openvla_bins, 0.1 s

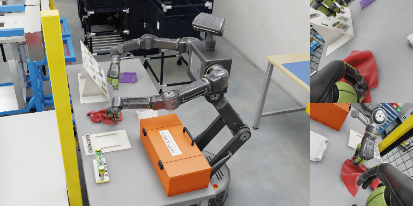R -241 -107 2168, -3 83 55, -9 55 -83, 39, tips 15 20 124, 24 74 125, 6 74 126, -10 40 66, -21 39 59. L -237 108 2076, -3 83 56, 39 52 -76, 0, tips 16 -48 121, 23 -56 124, 5 -53 122, -10 -43 56, -22 -42 51. Base. Camera 1257, 3 -83 -55

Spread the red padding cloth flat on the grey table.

128 128 128 128 128 128 106 128 128 128 128 128 128 128 128 128 128 128 128 128 128 128 128 126 126 128 129 128 0 128 128 128 128 128 128 128 128 128 128 128 128 128 128 128 128 128 128
